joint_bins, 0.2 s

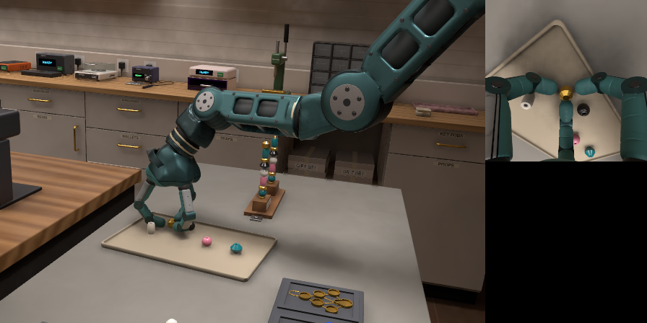R joints 27 30 57 28 -56 134, 555 -198 884, 0 0 -100, -99 -17 0, 25, tips 0 -21 137, 18 11 137, -18 10 136. Torso joints 811. Camera 377 664 1265, 6 -96 -27, -99 -8 6

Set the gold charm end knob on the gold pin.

128 128 128 128 128 128 33 128 132 128 125 126 128 131 127 128 128
